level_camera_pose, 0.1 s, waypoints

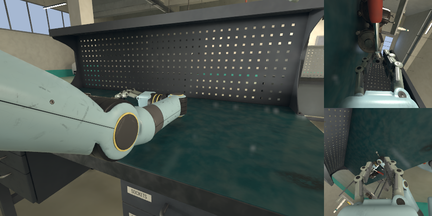R 291 -157 452, -24 87 43, 20 47 -86, 34. L -159 141 627, -91 1 42, -9 -98 -16, 27. Head 26 16. Camera 214, 0 27 96, 100 0 0
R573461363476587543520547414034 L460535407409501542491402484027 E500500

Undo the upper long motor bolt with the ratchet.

R573461363475587542519547414034 L460535406410501543512404527017 E500502
